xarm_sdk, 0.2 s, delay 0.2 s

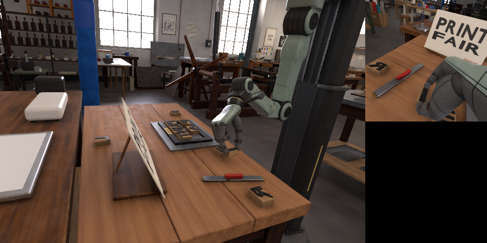R 471 245 60, -12 39 -91, 97 24 -2, 22, tips 19 27 149, 20 84 150, 8 52 83, -13 49 74. Base. Camera 860 877 403, -28 -90 -34, -96 27 8
arm.set_servo_cartesian([471.2, 245.2, 60.1, -178.6, -24.2, 103.4])
arm.set_gripper_position(162)
arm.move_thumb(19.4, 27.3, 148.5)
arm.move_index(20.2, 84.5, 150.0)
arm.move_middle(8.0, 52.1, 82.9)
arm.move_ring(-13.2, 48.5, 74.3)
base.move(0.0, 0.0, 0.0)

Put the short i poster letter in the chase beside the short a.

arm.set_servo_cartesian([493.9, 160.2, 83.1, -178.2, -23.9, 100.7])
arm.set_gripper_position(51)
arm.move_thumb(21.2, 46.6, 144.5)
arm.move_index(22.8, 65.5, 144.9)
arm.move_middle(8.0, 52.1, 77.7)
arm.move_ring(-13.2, 49.5, 70.4)
base.move(0.1, 0.0, 0.0)
